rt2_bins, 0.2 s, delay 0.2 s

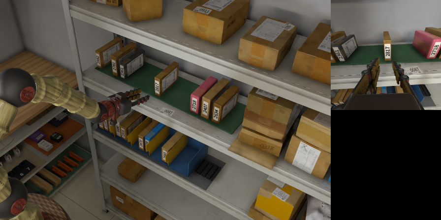R 722 12 450, 94 -1 -33, -1 -100 0, 37. Base. Camera -233 -797 1483, 61 43 -67, 58 -81 0

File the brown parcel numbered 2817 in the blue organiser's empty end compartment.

0 139 128 126 128 129 128 184 128 128 128
